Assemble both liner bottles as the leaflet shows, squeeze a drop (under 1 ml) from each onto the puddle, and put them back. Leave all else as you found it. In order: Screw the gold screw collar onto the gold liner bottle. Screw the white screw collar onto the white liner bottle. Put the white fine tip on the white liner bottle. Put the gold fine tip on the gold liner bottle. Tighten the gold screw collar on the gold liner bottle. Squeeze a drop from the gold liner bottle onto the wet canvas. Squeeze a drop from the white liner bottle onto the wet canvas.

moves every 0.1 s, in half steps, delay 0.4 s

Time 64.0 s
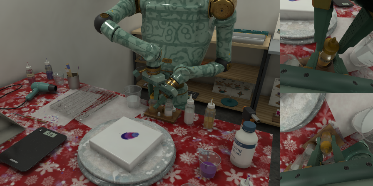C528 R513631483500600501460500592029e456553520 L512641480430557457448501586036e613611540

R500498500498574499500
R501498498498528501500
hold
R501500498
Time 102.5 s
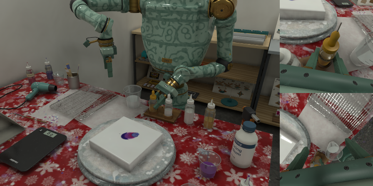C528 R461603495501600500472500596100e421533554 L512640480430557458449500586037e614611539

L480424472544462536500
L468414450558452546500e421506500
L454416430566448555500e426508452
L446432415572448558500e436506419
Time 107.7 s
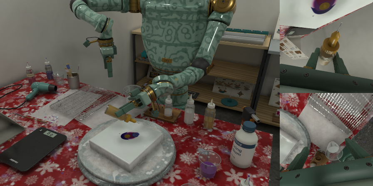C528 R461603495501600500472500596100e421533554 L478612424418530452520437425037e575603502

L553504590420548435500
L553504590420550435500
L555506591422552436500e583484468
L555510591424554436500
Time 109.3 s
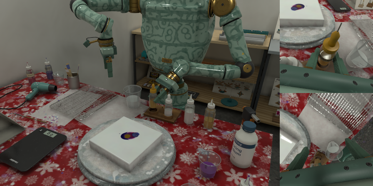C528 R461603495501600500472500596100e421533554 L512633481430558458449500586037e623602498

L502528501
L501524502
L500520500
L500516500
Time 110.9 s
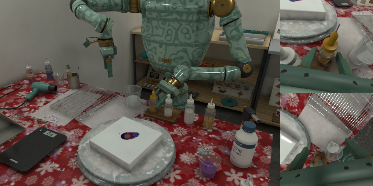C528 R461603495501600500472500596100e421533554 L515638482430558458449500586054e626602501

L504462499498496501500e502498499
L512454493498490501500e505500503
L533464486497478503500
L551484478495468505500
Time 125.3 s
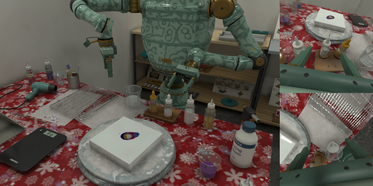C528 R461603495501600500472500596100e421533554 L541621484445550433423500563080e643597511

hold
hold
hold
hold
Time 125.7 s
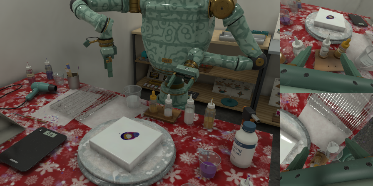C528 R461603495501600500472500596100e421533554 L541621484445550433423500563080e642597511

hold
hold
hold
hold
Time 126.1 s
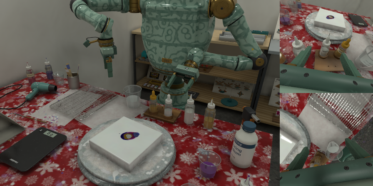C528 R461603495501600500472500596100e421533554 L541621484445550433423500563080e642597511

hold
hold
hold
hold
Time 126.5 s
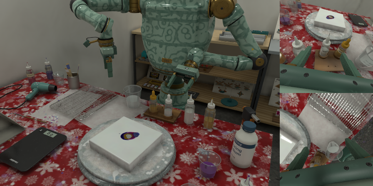C528 R461603495501600500472500596100e421533554 L541621484445550433423500563080e642597511

hold
hold
hold
hold
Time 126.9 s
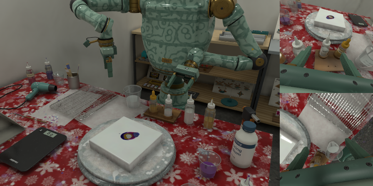C528 R461603495501600500472500596100e421533554 L541621484445550433423500563080e642597511

done
